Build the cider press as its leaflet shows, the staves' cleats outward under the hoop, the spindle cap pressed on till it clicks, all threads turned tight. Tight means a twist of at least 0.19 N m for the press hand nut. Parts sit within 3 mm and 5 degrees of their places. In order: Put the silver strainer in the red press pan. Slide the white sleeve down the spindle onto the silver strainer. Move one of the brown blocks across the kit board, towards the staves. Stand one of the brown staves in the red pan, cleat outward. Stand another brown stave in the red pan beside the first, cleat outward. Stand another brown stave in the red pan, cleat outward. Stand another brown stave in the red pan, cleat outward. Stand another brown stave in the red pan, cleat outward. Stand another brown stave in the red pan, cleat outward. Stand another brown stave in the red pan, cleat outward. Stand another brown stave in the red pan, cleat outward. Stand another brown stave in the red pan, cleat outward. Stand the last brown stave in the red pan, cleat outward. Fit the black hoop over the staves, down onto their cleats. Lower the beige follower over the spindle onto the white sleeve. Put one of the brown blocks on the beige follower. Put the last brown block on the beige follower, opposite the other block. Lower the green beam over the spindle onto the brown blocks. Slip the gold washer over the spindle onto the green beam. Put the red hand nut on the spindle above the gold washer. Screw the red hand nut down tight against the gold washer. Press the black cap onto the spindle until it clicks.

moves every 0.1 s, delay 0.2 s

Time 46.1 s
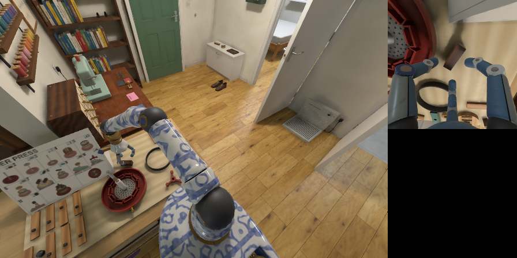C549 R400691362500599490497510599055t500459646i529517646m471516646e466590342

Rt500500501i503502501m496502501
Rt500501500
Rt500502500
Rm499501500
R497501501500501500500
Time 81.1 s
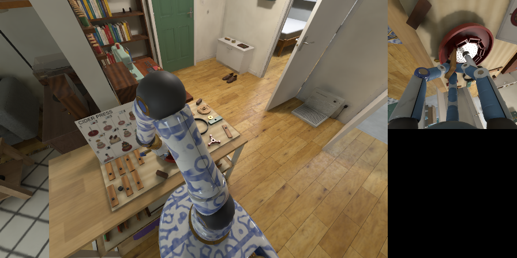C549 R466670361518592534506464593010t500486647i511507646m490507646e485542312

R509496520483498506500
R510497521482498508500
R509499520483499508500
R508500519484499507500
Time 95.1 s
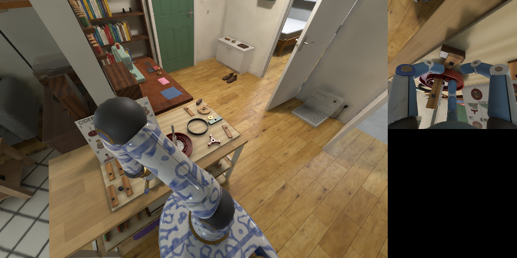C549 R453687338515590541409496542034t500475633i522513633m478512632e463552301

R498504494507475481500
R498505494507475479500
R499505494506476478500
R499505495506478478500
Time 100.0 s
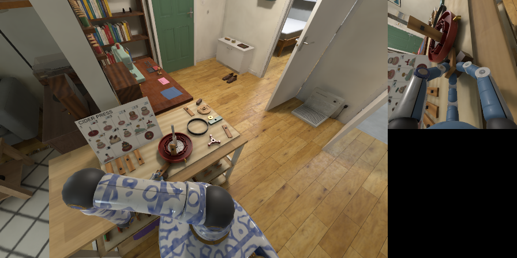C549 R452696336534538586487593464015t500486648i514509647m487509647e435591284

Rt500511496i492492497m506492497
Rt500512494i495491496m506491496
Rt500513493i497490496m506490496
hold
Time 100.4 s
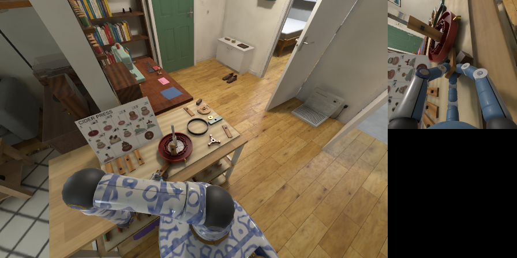C549 R452696336534538586487593464010t500487648i509508647m489508647e435591284

R500498499
R498492495
R496483490
R496471489
R498462492500501502500
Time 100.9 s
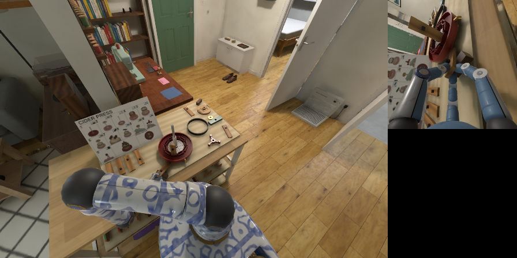C549 R452694335534538586487593464010t500487648i510507647m489508647e436589283

R502461499499502506500
R507463504499504512500
R512464510498508519500
R516464515497511525500
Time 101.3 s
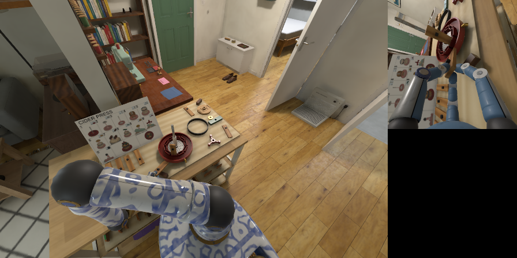C549 R452679332533541585481591463010t500487648i510507647m489508647e444570283

R518463518496513528500
R519461518495514528500
R519460518495516528500
R520461519494517527500
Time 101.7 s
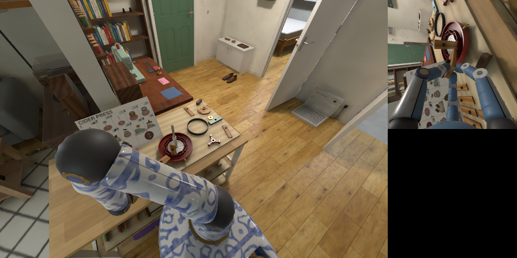C549 R457666337528555579449578464010t500487648i510507647m489507647e459552287

R519460519493519526500
R520460519493519525500
R520460519493520525500
R520462519492521524500
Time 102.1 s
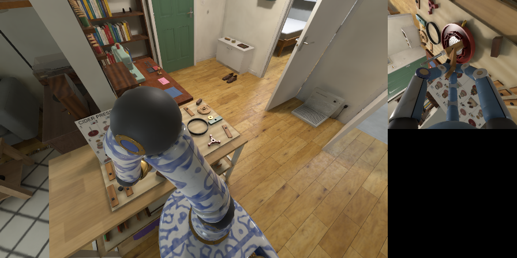C549 R465650344521572567415547476010t500487648i510507647m489507647e489534288

R519468519491522522500
R519476519490523521500
R519487519490524520500
R519498518489524519500
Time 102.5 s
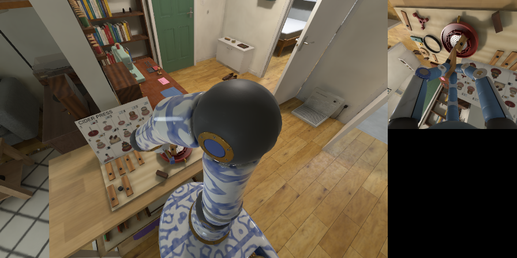C549 R474634352510586550400508505010t500487648i510507647m489507647e518529280

R518510517488524518500
R517520516487525517500
R517529516486526516500
R517535516486525514500
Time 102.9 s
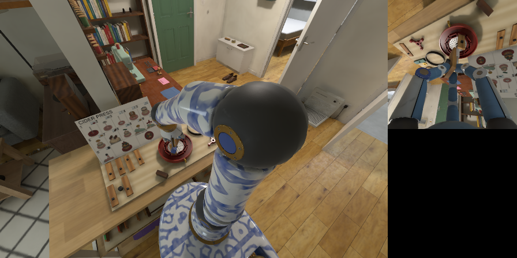C549 R481635359499594533410485541010t500487648i510507647m489507647e516529284

R516535515487523512500
R514533512489520511500
R511531508494514512500
R509531505499508512500
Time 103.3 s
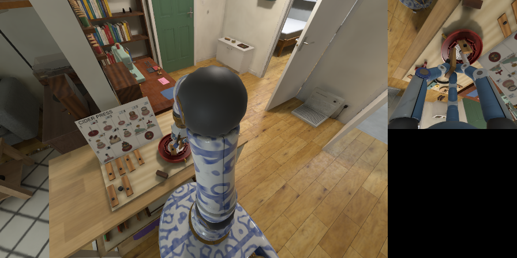C549 R488649365489598516434481573010t500487648i510507647m489507647e504532299

R508528502503503512500
R505523500505499510500
R503512499504499506500
hold
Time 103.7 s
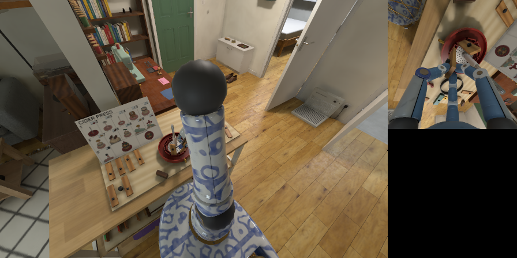C549 R491661367477596516445474579010t500487648i510507647m489507647e504535309

hold
hold
hold
hold
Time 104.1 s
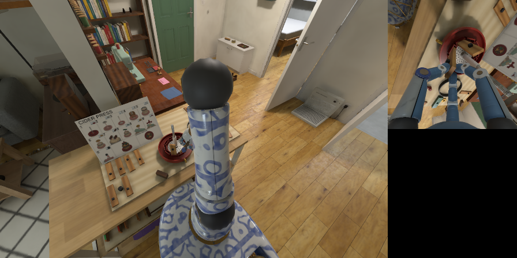C549 R492664367472594519446468578010t500487648i510507647m489507647e507536312

hold
hold
R500500500
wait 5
R495504499504501502500
R492509499507502503500
R495509499505502502500
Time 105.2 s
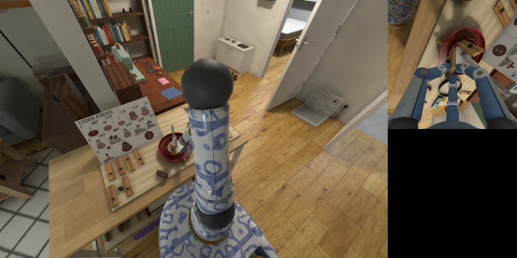C549 R491664367470593521447466577010t500487648i510507647m489507647e508536312

R498507500
R499506501
R500505501
R501503499
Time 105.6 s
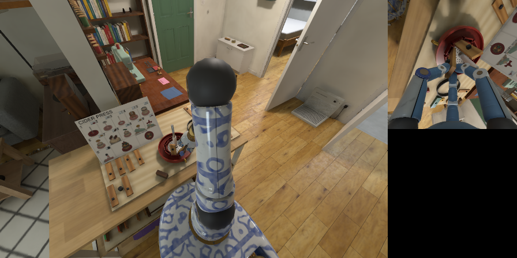C549 R489668367470592525449462577010t500487648i510507647m489507647e509538315

R503502497
R504502498
R504501500499500499500
R497499504495500495500e486501499
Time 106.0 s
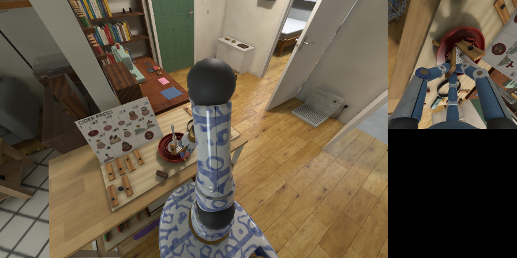C549 R490669367469592526449461577010t500487648i510507647m489507647e510538316

R489497509492501491500e469503497
R483497512490502487500e455508497
R482498513489502485500
R483499512489501484500
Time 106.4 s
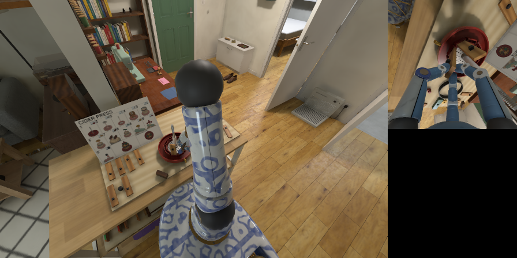C549 R487668370480597516446475581010t500487648i510507647m489507647e499539316

R484500512490501485500
R486502510493501488500
R489503506495500491500
R494502503
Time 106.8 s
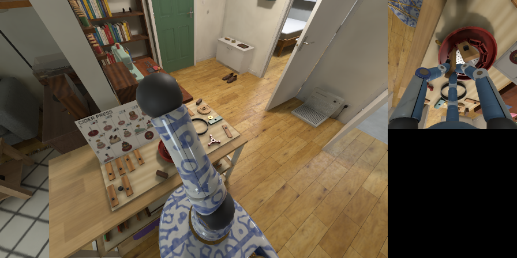C549 R481669374500600502445498583010t500487648i510507647m489507647e480547316

hold
hold
hold
hold
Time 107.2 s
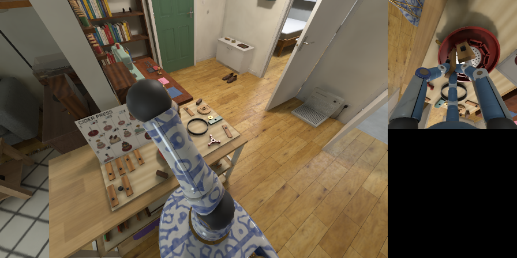C549 R480669375504600500444502583010t500487648i510507647m489507647e477549317

R499502501
R499504501
R498505501
R499505501
R499505501501500501500
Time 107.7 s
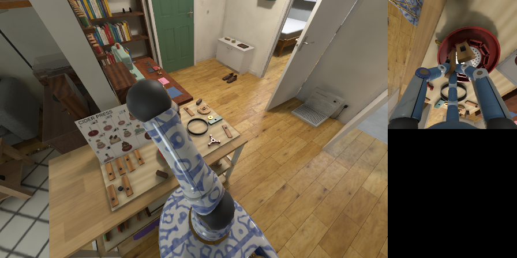C549 R479670375504600500444502583010t500487648i510507647m489507647e477550317

R500505501
R500506500502501501500
R500500500500500500500
Rt500503499i504499500m498499500
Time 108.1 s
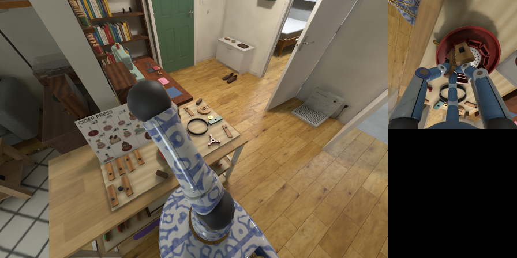C549 R479672376503600501444501583010t500487647i510507647m489507647e476551319

Rt500504498i506499500m496498499
Rt500506497i507498500m494497499
Rt500508496i507496500m495495499
Rt500509495i504494500m496494499
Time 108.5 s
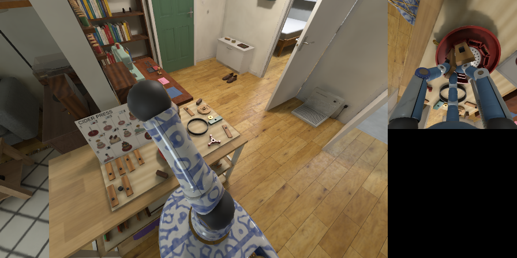C549 R479672376503600501444501583013t500486648i513509647m488509647e476551319

Rt500511494i499492499m499493499
hold
Rt500490500i502502500m496502500
Rt500493498i504505500m494503499
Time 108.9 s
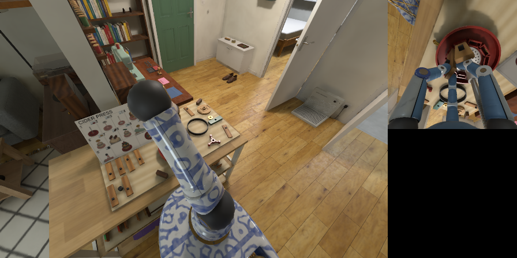C549 R479672376503600501444501583016t500488646i519504648m485509647e476551319

Rt500493498i504506499
Rt500489500i503504500m497502500
Rt500492502i500502500m500500501
Ri498501500m502499501
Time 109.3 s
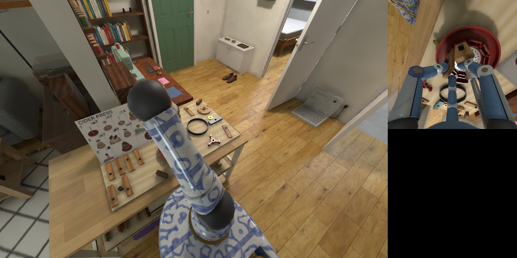C549 R479672376503600501444501583028t500480644i522509647m480511646e476551319

Rt500500501
Ri498501500
hold
hold
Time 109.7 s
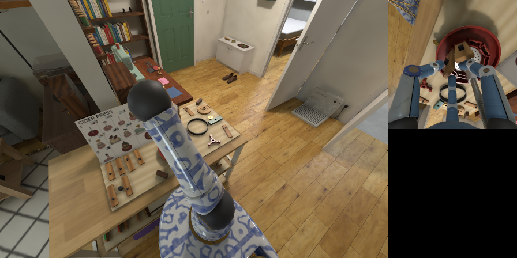C549 R479672376503600501444501583031t500474646i520511647m482510647e476551319

R500489499t500487494i513508493m485509493
R500480498t500491491i509506487m490506487
R498478494500498500500t500497487i506504487m493504487
R494483487500496500500t500507491i498499492m502499492
R487490475500492500500i493496497m507496497
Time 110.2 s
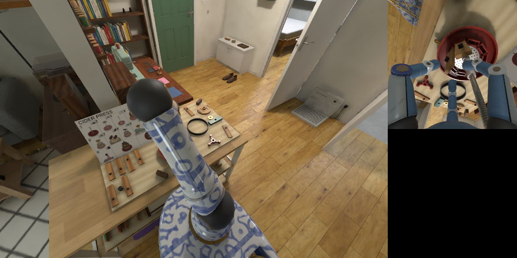C549 R479667375503600501444501583048t500465639i527515638m474515637e477549316

R481497462499487500500t500504499i495497499m505497499
R475502454499483500500t500503500i495497500m504497500
R469506451499481500500t500505500i496498500m504498500
R462513454499480500500t500504500i499499500m501500500
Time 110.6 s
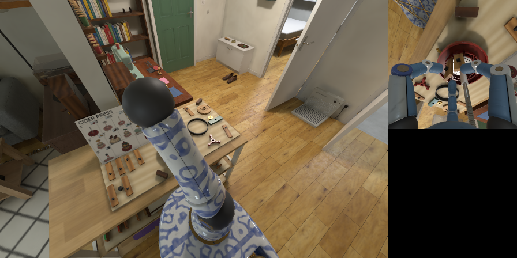C549 R471664360503600501430501571035t500473633i521512633m479512632e480542305

R457520461499480501500t500505498i496498498m504498498
R454525468499480501500t500501500i499499500m501499500e474513495
R452528473499480501500t500501499i497498499m503498499e469518498
R451530475499481501500t500505498i492495496m508495496e469522500
